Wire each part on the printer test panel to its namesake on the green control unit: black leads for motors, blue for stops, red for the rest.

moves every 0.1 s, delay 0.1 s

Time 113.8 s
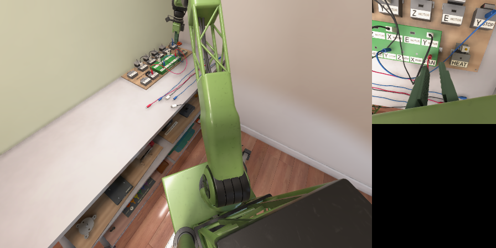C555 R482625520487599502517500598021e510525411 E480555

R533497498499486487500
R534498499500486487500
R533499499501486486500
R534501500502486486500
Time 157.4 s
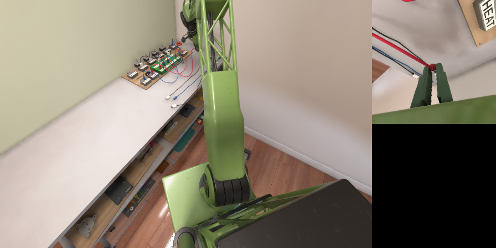C555 R521637517527595514451501587011e517518407 E480555

R473500519492509516500
R473501520493509516500
R472501520494509517500
R473503520494509517500
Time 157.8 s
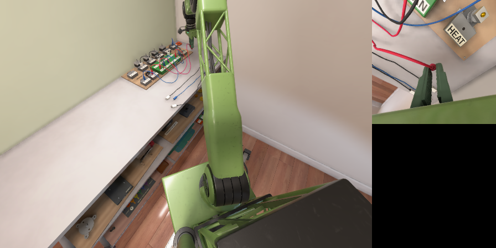C555 R509636526504600501464501593011e518531417 E480555

R474504520495509517500
R473505520495509517500
R475506519496509517500
R478510517496509517500
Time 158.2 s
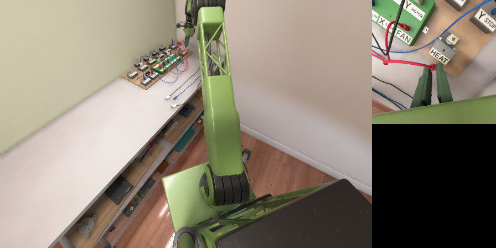C555 R499637534482598495474501597011e520545426 E480555

R484511512497509517500
R491514507498508516500
R496512502498507513500
R499509500499505508500
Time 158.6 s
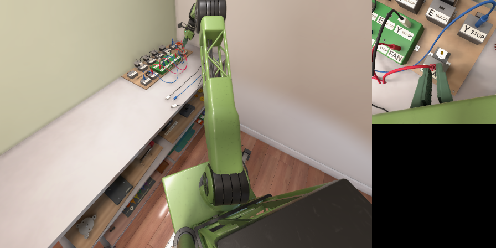C555 R491643539455589494487500599011e525554432 E480555

R500505500500502504500
hold
hold
R500501500
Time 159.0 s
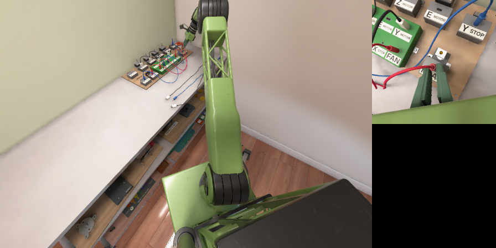C555 R491644539450587495490500600011e527555432 E480555

hold
hold
R500503499498500500500
R499506499
R499509499498500500500
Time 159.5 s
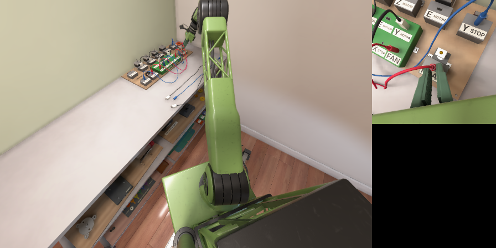C555 R491645539450587494490501600011e527556433 E480555

R500507499
R500509500500500499500
R499512500
R499515499
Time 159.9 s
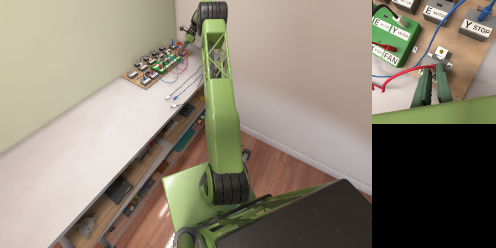C555 R491648539450586493491502600011e527558434 E480555

R499515499500500499500
R499515499
R499514499
R499508499
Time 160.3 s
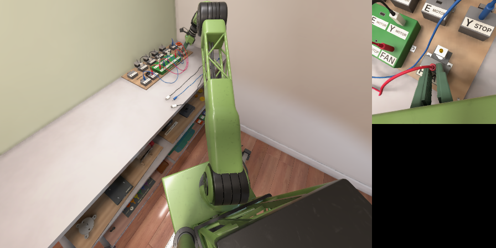C555 R490649540450586494491501600011e527558434 E480555

R500502499499500499500
R500501499
hold
hold
R499501499499500499510
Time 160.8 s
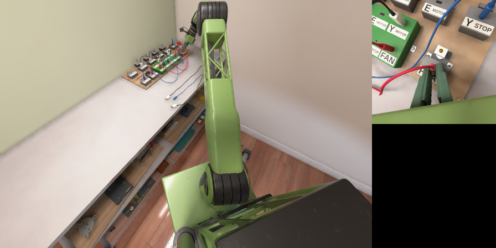C555 R491649539450587494491502600011e527558434 E480555

hold
R500500500
hold
R503494500
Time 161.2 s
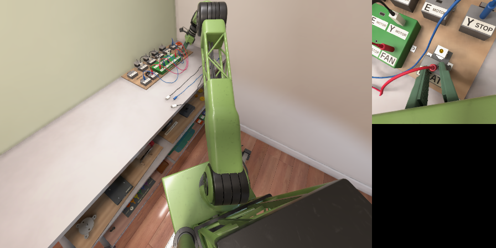C555 R491649539451587493491502600021e527558434 E480555

R508484501
R510478501500498498505
R508481501501496494500
R506483500502494489500
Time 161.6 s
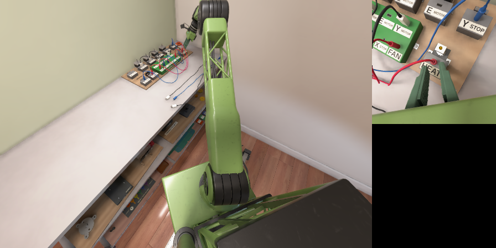C555 R494643539453588492489503599024e528557433 E480555

R509479499502492486500
R514478498503491484500
R520480496504491484500
R525482493504491485500
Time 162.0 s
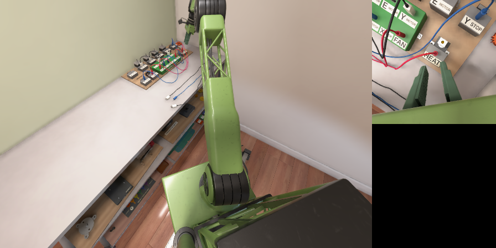C555 R499634539474596492477502597026e524553431 E480555

R529488492504491485500
R530493491505491484500
R530494490506492484500
R530496490506492485500
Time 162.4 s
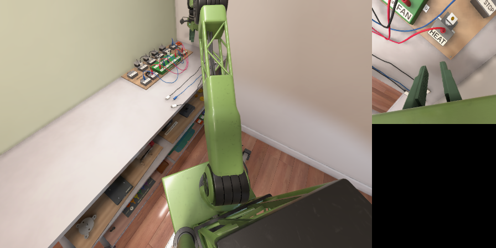C555 R511629535497600497465502594026e523543425 E480555

R531499490507491485500
R531499490507491485500
R530499490508491485500
R530502490508491486500
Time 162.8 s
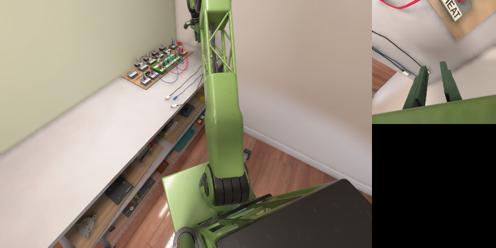C555 R525628531519598508453501588026e522531417 E480555

R530502490508491486500
R530505491509492486500
R529508491510492486500
R526510491510492487500
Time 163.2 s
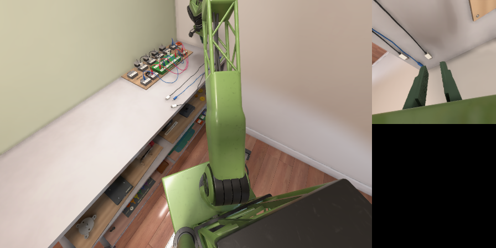C555 R538630527537590525442501582026e523521410 E480555

R522513492509492488500
R518516495509493489500
R513517497508493491500
R508519498508494492500
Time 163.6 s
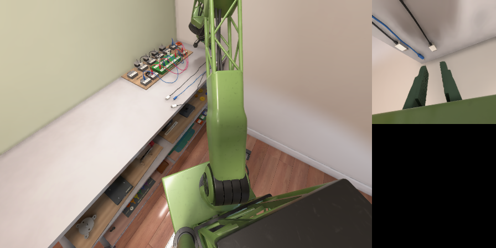C555 R547636524547578541433501575026e524516406 E480555

R506519499508494492500
R503518500508494492500
R502516501508494492500
R500515502509494491500
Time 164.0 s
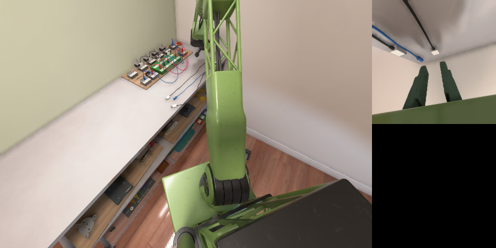C555 R550644523551566555427501568026e524519408 E480555

R500514502510493491500
R499511501509494493500
R500507501506496496500
R500504501504497498500
